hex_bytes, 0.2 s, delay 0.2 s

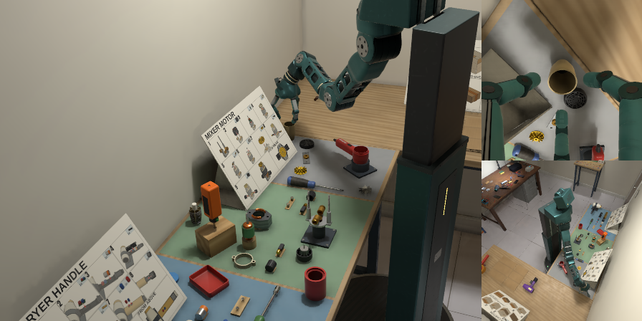R 115 1028 2017, 0 100 0, 99 0 -11, 64, tips 0 -40 152, 35 20 152, -35 20 152. Base. Camera 1134, -4 52 85, 100 8 0

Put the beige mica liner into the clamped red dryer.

8058008B4800800800915800800800800800800800800800800800800
